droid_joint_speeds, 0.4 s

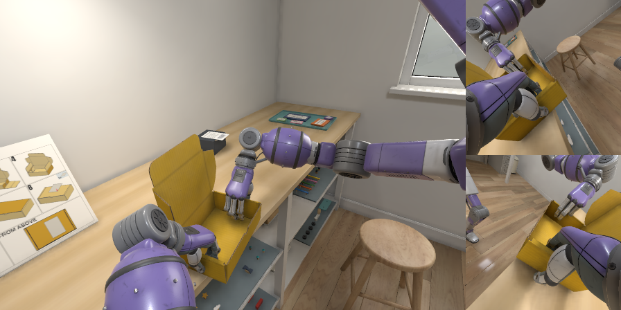R joints 93 24 -48 59 89 -91 -77, 583 -116 22, 0 0 -100, -20 98 0, 29, tips 15 23 125, 21 66 126, 4 69 125, -12 66 122. L joints 79 31 -37 86 80 -87 -54, 537 105 34, 3 -1 -100, -1 100 -1, 5, tips 14 -46 123, 23 -68 124, 6 -64 123, -10 -43 54. Torso joints 355. Base. Camera 231 350 516, 56 -69 -45, -79 -62 -4

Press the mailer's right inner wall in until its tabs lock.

[0.00, 0.00, 0.00, 0.00, 0.00, 0.00, 0.00, 0.86, 0.000, 0.014, 0.000, 0.000, -0.017, 0.000, 0.000, -0.015, 0.000, 0.000, -0.015, 0.000, 0.00, 0.00, 0.00, 0.00, 0.00, 0.00, 0.00, 1.00, 0.000, 0.000, 0.000, 0.000, 0.000, 0.000, 0.000, 0.000, 0.000, 0.000, 0.000, 0.000, 0.000, 0.000, 0.000, 0.000]
